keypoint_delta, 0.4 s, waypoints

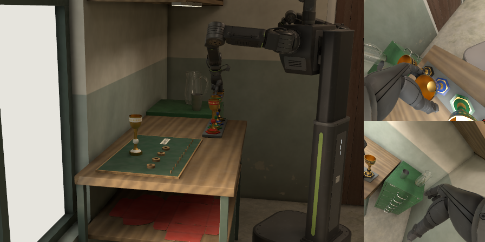R 548 210 2860, 0 100 0, -90 0 44, 81, tips 13 -10 103, 18 89 104, 3 90 105, -11 90 102, -24 88 86. L 201 453 2527, -12 94 -33, -32 -35 -88, 65, tips 13 -1 105, 20 -78 106, 5 -78 105, -9 -35 54, -19 -34 48. Base. Camera 1394, 0 23 97, 100 -1 0

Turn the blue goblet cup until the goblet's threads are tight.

Rt500500500 L457499490676500539503502506t500499500i500500500m500500500r500501502l501501502 B500500500
